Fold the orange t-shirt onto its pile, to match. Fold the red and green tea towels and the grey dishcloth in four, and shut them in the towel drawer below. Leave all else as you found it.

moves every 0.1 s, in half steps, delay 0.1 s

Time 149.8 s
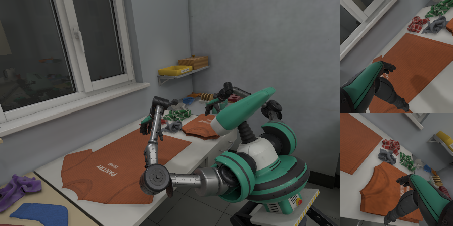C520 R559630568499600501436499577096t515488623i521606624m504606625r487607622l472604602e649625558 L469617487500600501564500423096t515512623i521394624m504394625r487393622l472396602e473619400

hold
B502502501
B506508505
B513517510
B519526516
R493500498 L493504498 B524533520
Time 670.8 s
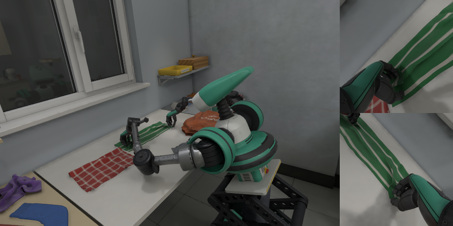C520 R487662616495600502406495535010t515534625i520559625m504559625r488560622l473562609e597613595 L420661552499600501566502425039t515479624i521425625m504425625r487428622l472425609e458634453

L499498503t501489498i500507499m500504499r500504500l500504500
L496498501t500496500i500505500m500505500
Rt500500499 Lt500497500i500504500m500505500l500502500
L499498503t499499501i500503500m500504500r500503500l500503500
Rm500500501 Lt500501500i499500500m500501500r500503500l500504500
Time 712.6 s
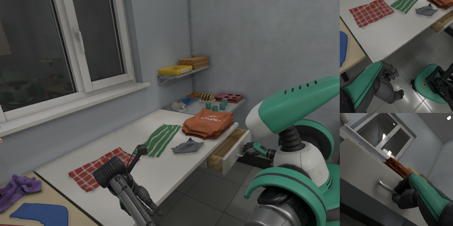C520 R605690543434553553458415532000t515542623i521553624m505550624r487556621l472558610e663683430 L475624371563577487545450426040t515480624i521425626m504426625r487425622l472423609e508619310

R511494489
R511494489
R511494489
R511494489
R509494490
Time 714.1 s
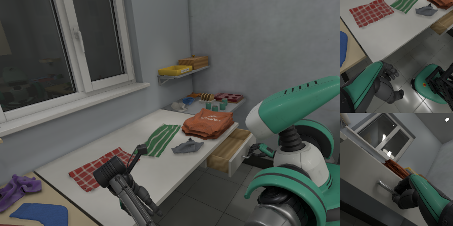C520 R612690537434553553458415533000t515542623i521553624m505550624r487556621l472558610e663681424 L475624371563577487545450426040t515480624i521425626m504426625r487425622l472423609e508619310

R511494489
R511494489
R511494489
R511494489
R511494489
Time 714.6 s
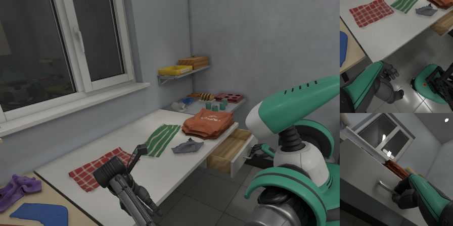C520 R615690535434553553458415533000t515542623i521553624m505550624r487556621l472558610e663681422 L475624371563577487545450426040t515480624i521425626m504426625r487425622l472423609e508619310

R511494489
R511494489
R511494489
R511494489
R509494490
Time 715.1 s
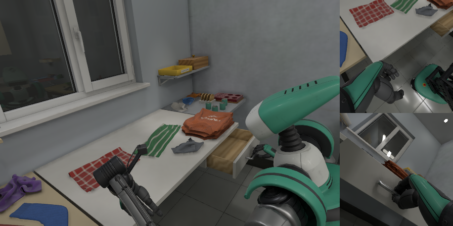C520 R617690533434553553458415533000t515542623i521553624m505550624r487556621l472558610e663680420 L475624371563577487545450426040t515480624i521425626m504426625r487425622l472423609e508619310

R509494490
R511494489
R511494489
R511494489
R511494489
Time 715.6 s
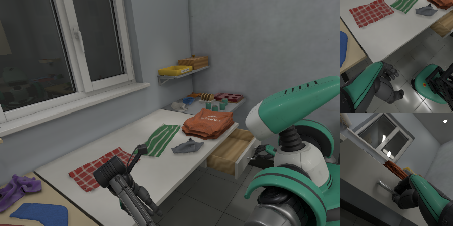C520 R619690531434553553458415533000t515542623i521553624m505550624r487556621l472558610e663679418 L475624371563577487545450426040t515480624i521425626m504426625r487425622l472423609e508619310

R511494489
R511494489
R511494489
R511494489
R511494489
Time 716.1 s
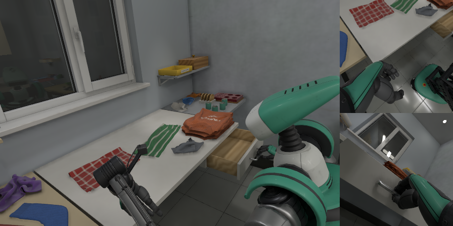C520 R622690529434553553458415533000t515542623i521553624m505550624r487556621l472558610e663678416 L476624371563577487545450426040t515480624i521425626m504426625r487425622l472423609e508619310

R511494489
R511494489
R511494489
R511494489
R511494489
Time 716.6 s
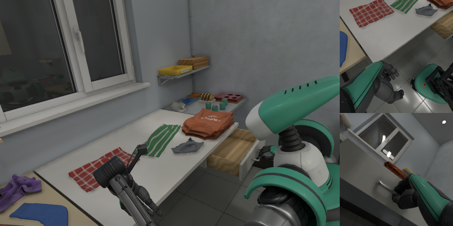C520 R624690527434553553458415533000t515542623i521553624m505550624r487556621l472558610e663677414 L476624371563577487545450426040t515480624i521425626m504426625r487425622l472423609e508619310

R511494489
R511494489
R511494489
R509494490e510490494
R509494490
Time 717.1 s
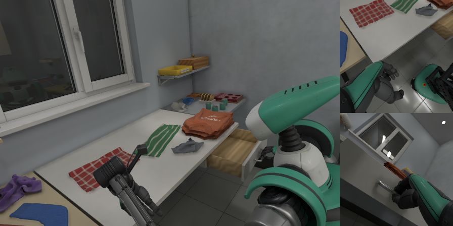C520 R627690525434553553458415533000t515542623i521553624m505550624r487556621l472558610e664676413 L475624371563577487545450426040t515480624i521425626m504426625r487425622l472423609e508619310

R511494489
R511494489e512490493
R511494489
R511494489
R511494489
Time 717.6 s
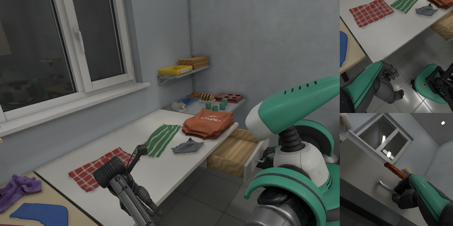C520 R629690523434553553458415532000t515542623i521553624m505550624r487556621l472558610e666674411 L475624371563577487545450426040t515480624i521425626m504426625r487425622l472423609e508619310

R511494489
R511494489
R511494489
R511494489
R511494489
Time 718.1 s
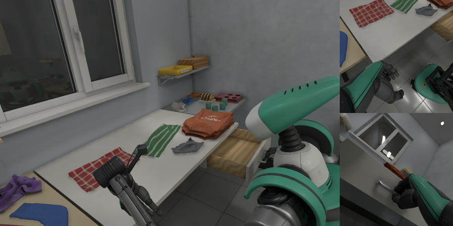C520 R632690522434553553458415533000t515542623i521553624m505550624r487556621l472558610e666674410 L476624371563577487545450426040t515480624i521425626m504426625r487425622l472423609e508619310

R511494489
R511494489
R511494489
R511494489
R511494489
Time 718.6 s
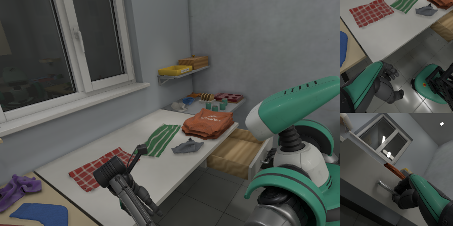C520 R634690520434553553458415532000t515542623i521553624m505550624r487556621l472558610e666673408 L476624371563577487545450426040t515480624i521425626m504426625r487425622l472423609e508619310

R511494489
R511494489
R511494489
R511494489
R511494489
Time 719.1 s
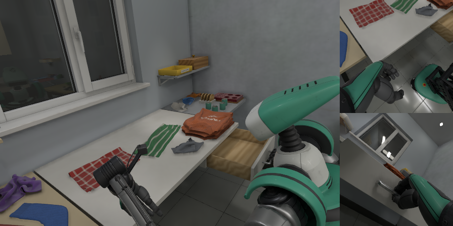C520 R637690518434553553458415533000t515542623i521553624m505550624r487556621l472558610e665672407 L476624371563577487545450426040t515480624i521425626m504426625r487425622l472423609e508619310

R511494489
R511494489
R511494489e507490495
R511494489
R511494489
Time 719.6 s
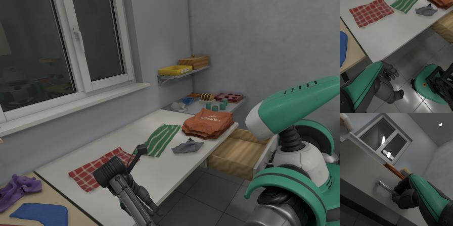C520 R639690516434553553458415533000t515542623i521553624m505550624r487556621l472558610e666670406 L476624371563577487545450426040t515480624i521425626m504426625r487425622l472423609e508618310

R511494489
R511494489
R511494489
R511494489
R511494489
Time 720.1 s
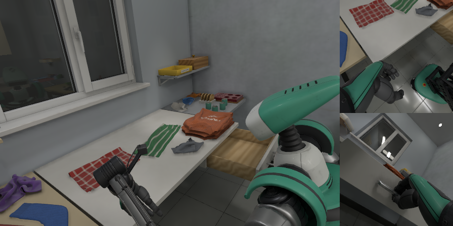C520 R641690514434553553458415532000t515542623i521553624m505550624r487556621l472558610e666670405 L476624371563577487545450426040t515480624i521425626m504426625r487425622l472423609e508618310

R511494489
R511494489
R511494489
R511494489
R511494489
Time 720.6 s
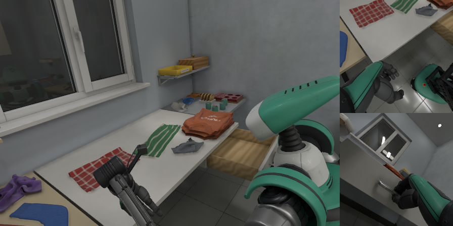C520 R644690512434553553458415532000t515542623i521553624m505550624r487556621l472558610e666669403 L476624371563577487545450426040t515480624i521425626m504426625r487425622l472423609e508618310

R511494489
R513494489
R513494489
R511494489
R511494489
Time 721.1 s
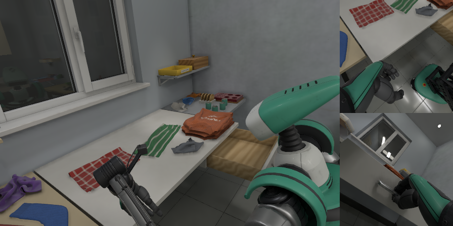C520 R646690510434553553458415532000t515542623i521553624m505550624r487556621l472558610e666668403 L476624371563577487545450426040t515480624i521425626m504426625r487425622l472423609e508619310

R511494489
R511494489
R511494489
R511494489
R511494489
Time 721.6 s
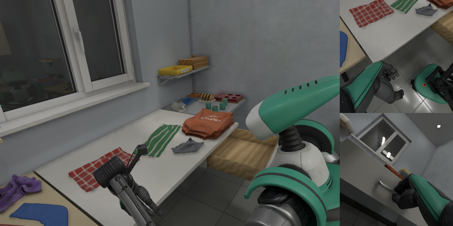C520 R649690508434553553458415533000t515542623i521553624m505550624r487556621l472558610e666667402 L476624371563577487545450426040t515480624i521425626m504426625r487425622l472423609e508618310

R511494489
R511494489
R511494489
R515494488
R514494486
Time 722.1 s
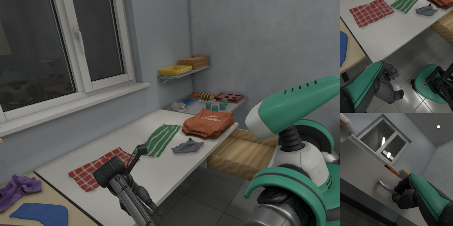C520 R650690507434553553458415532000t515543623i521554624m505551625r487557621l472559610e666667401 L475624371563577487545450426040t515480624i521425626m504426625r487425622l472423609e508618310

hold
hold
R511492489e513486495 L505496507503500503500m500499500
R508492493t503519492i499489496m500494497r501497499e517482494 L506494517505502509500t500502501i500499500r500499500l500499500
Rt501507498i500496499m500498499r500499500l500499500 L510490532506506515500m500499500
R511492489t500499500i500501500m500501500r500501500l500501500 L513490544508508521500t500502500i500498500m500498500r500498500l500498500
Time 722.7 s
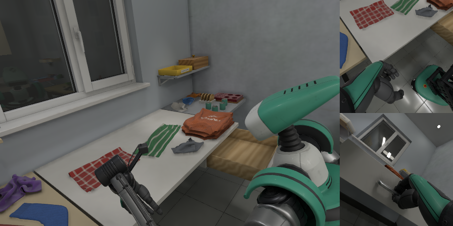C520 R650690507434553553457415532000t515542623i520555625m505551625r487557621l472559610e668665401 L476624374560579488546453425042t515481625i521425626m504425626r487424622l472423609e507619310

R520488484499500503500i500501500m500501500r500501500l500502500e511482489 L515490556509508524500
R529478476t500502499i500498499m500498499r500499499l500499500e524464484 L517490562512510525500
R536464471499502503500t500503499i500497499m500496498r500498499l500501500e534444476 L521490565512512525500t500502500i500499500m500498500r500499500l500498500
R537450469498502501500t500503498i500497498m501495496r500500499l500502500e540426472 L521490567512512525500i500498500r500498500l500498500
R525428475495500498500t500492500i500508500m500508499r500508500l501506499e548406473 L522494569511512524500t500502500m500498500l500498500
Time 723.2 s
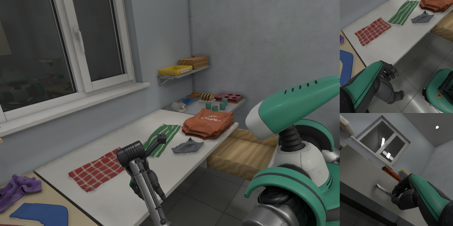C520 R656685502434553553459415533000t515541623i521556625m504553626r487558621l472560610e674655397 L479622389540591490547470417046t515483624i521423626m504423626r487423622l472420609e503621316

R513408484493500494500t500495501i500504501m500505500r500503500l500501500e546386474 L518496570510510520500t500502500i500498500r500498500l500498500
R500400494493498492500t500491501i500508501m499508500r500506500l500505500e538392483 L520498567509512518500t500502500i500498500m500498500r500498500l500498500
R487402505493494492500i500504500l500502500 L521500567508512516500
R469404519491490488500t500490501i500509500m500509500r500508500l500508500 L523500566508512516500t501502500i500498500m500498500r500498500l500498500
R452408527491486487500t500497500i500502500m500502500r500502500l500501500 L522504569509512513500t501502500m500498500
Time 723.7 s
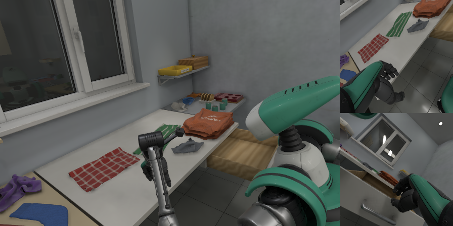C520 R657661500436561547452420537017t515532624i521565625m504563625r487566621l472566609e684631394 L484621407523597494542485411051t514486624i521420626m504420626r487420622l472418609e497625326

R437418531490484485500t500493500i500506500m500506500r500506500l500506500e537460535 L522504569509514513500t500503500i500497500m500498500r500497500l500498500
R431430533490482485500t500497500i500502500m500502500r501502500l500502500e541484546 L522506569509516513500t500502500
R429440534490480485500t500492500i500508500m500508500r501508500l500508500e545504562 L524508568507516512500t500503500i500497500m500497500r500497500l500498500
R428448534492480484500t500497500i500503500m500503500r500502500l500502500e548514580 L526508567507516512500l500498500
R423454538493478481500t501493500i500507500m500507500r500507500l500507499e551514600 L526510567507518512500t500503500i500498500m500497500r501498500l500497500
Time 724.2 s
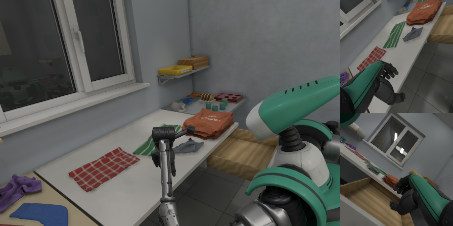C520 R640643508440574530435433535035t514523624i521573626m504571625r488574621l472574610e695626408 L489623425511599499531495405058t515489625i521417626m504417626r487416622l472414609e493628338

R417456541493476481500t501497500i500502500m500502500r500502500l500502499e552508624 L523510566509518512500t500503500i500498500m500498500r501498500
R411460541494474483500t500492500i500507500m500507500r500507500l500507500e545506644 L525514565505518509500i500498500m500498500r500497500l501498500
R406462540494472483500t500497500i500502500m500502500r500502500l500502500e532504661 L525510565505518509500t500503500i500497500m500497500r500497500l500498500
R404468541495472482500t500493500i500507500m500507500r500507500l501504500e512506671 L527512565505518507500
R402474540497472482500t500498500i500503500m500502500r500503500l500502500e490508675 L527512565507516506500t500503500i500497500m500497500r500498500l500498499
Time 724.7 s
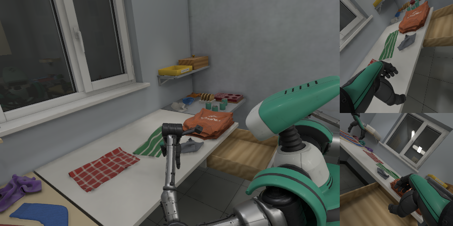C520 R618633518448585512418447522048t515516624i521580626m504578625r488580621l473580609e705627446 L495626442502600503515502401065t515493625i521413626m504413626r488412622l472410609e491630352

R403484537500472483500t500493500i500508500m500507500r500508500l500508500e470510666 L527514565504516505500r500498500
R403488537501474485500t500497500i500502500m500502500r500502500l499504500e453506655 L527510565503518503500t500502500i500498500m500498500r500498500l500497499
R406496539502476484500t500493500i500507500m500507500r500507500l500507499e439500641 L529514564501518502500r500498500e504500554
R403496537505476485500t500497500i500502500m500503500r500502500l500502500 L528512562501518502500t500502500i500498500m500498500r500498500l499496499e505496552
R403500537505474485500t500493500i500506500m500507500r500506500l500506499 L530512561500518500500e507496553
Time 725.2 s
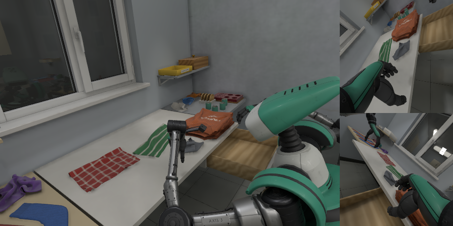C520 R593629527461592500408461501064t515508624i521588626m504585625r488589622l472589609e692626485 L502629459500600505500505400071t515496625i521410626m504410626r488410622l472409609e491630366

R401506538505472485500t500497500i500501500m500503500r500501500l500502500 L532516561500518500500t500502500i500498500m500498500r500498500l500498499
R397504540505472485500t500495500i500503500m500505500r500503500l500504499 L531512563500518500500r500499500
R398506535505472485500r500501500 L533516562498518501500t500502500i500498500r500498500l500498499
R399506532508472486500t500497500i500502500m500503500r500502500 L533516562498518501500m500499500r500499500
R401506527508472488500t500497500i500502500m500503500r500502500l500502499 L534514560500518500500t500502500m500498500r500498500l499496498
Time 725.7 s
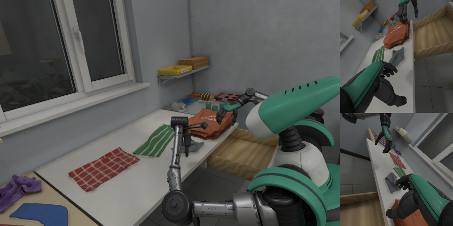C520 R567630536475597495406474476075t515502624i521592626m504592625r487592622l472594608e666613509 L510634475500600503483503401076t515498625i522408626m504408626r487407622l473409609e495630382

R403506520508472488500m500502500 L534514560500518500500
R406508513509470490500t500498500i500502500m500502500r500502500l500502499 L536514559500518500500t500502500i499498500m500498500r500498500l499495498
R406510502509470490500 L538512558500516500500r500499500
R407514493512470491500t500498500i500502500m500502500r500502500 L538510558501516502500r500499500
R405516481512466493500 L539508558501516502500l500497499
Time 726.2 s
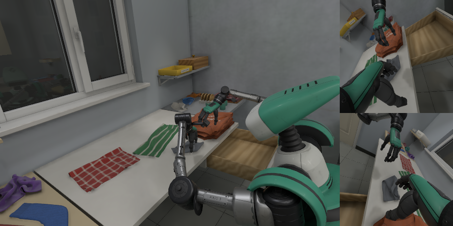C520 R543632540486599497414486451081t515499624i521595626m504595625r487595622l472596606e635605516 L519637491501600501468502405081t515501625i521405626m504406626r487405622l472406608e502629396

R406522472512464493500r500502500l500501500 L539508558500514500500t500501500i500499500m500499500r500499500l500497499
R408524462510466494500r500501500 L541508557500512500500r500499500
R417524453509468496500 L542508554503512501500t500501500m500498500r500499500l500498499e537480546
R432516447507474497500 L540506549503512501500r500499500e531474537
R449510445506480498500 L535502542502510499500t500501500r500499500e527470530
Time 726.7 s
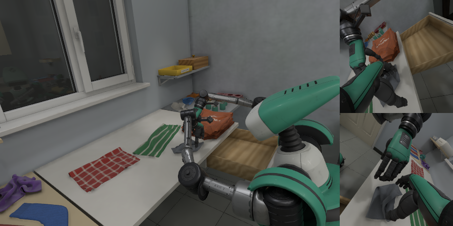C520 R520638531492600502433496426083t515497624i521596626m504596625r487597622l472597606e608603512 L529640506501600501456501410083t515502625i521404626m504404626r487404622l472404606e511624409

R464508452502486499500 L525502531500506500500e522476524
R477504464501490502500 L518500523e517482515
R490500480501494502500 L509500512503502501500e507490506
hold
hold
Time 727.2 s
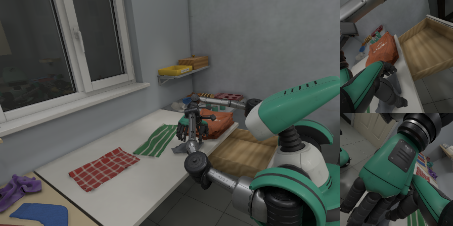C520 R513639522492600504440498420083t515497624i521596626m504596625r487597622l472597606e603603510 L534640512501600501452502412084t515503624i521404626m504404626r487403622l473404607e515619413

R500500500
hold
L502498499
R504498505
R508494516500502500500
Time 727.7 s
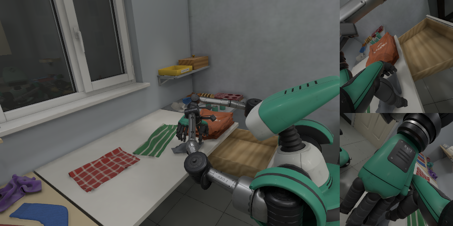C520 R513639522492600503440498420083t515497624i521596626m504596625r487597622l472597606e603604510 L534640512501600502452502412084t515503624i521404626m504404626r487403622l473404607e515620413

R516490535498504501500
R525484548496506500500
R536480559496508500500
R548476563496510500500
R559474563494514500500
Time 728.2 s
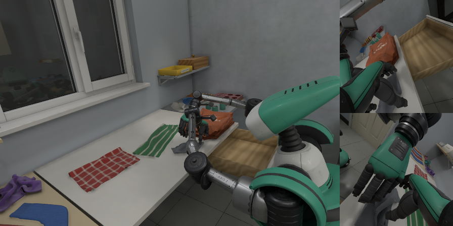C520 R519636533492600501436496423083t515497624i521596626m504596625r487597622l472597606e604603510 L534640512501600502452502412084t515503624i521404626m504404626r487403622l473404607e515620413

R564472561493520498500
R566472560492524497500
R568474560492524497500
R569476557495524498500
R568478555495524498500
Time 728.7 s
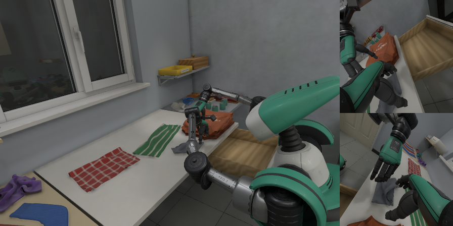C520 R536629549493600496423491437083t515497624i521596626m504596625r487597622l472597606e614601513 L534640512501600502452502412084t515503624i521404626m504404626r487403622l473404607e515620413

R573480549496524500500
R579480543498522501500
R586482533499520503500
R589484526500520504500
R593486520500522504500
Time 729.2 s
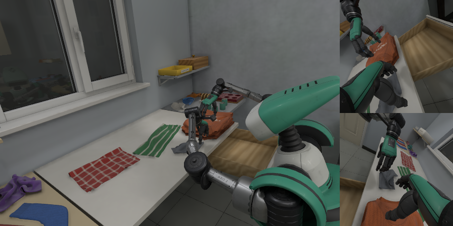C520 R556625560490599495412489453083t515497624i521596626m504596625r487597622l472597606e633602516 L535640512501600502452502412084t515503624i521404626m504404626r487403622l473404607e515620413

R594486515499522503500
R593488513497520503500
R591492514497518503500
R591494514499516503500
R590492512499516503500
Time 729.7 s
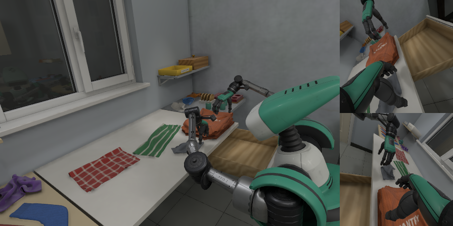C520 R579622564486599495406485470083t515497624i521596626m504596625r487597622l472597606e655606513 L535640512501600502452502412084t515503624i521404626m504404626r487403622l473404607e515620413

R587492509499516503500
R579494504499514503500
R565496503499512503500
R548498501500508500500
R528498500500504500500
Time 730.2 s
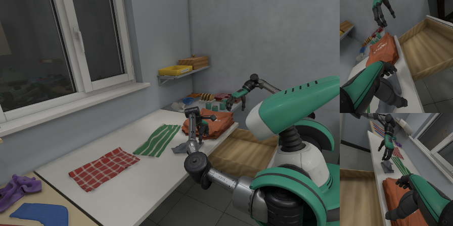C520 R599621566483598497403482483083t515497624i521596626m504596625r487597622l472597606e667611508 L535640512501600502452502412084t515503624i521404626m504404626r487403622l473404607e515620413

R513498499
hold
R500500500
hold
hold
hold
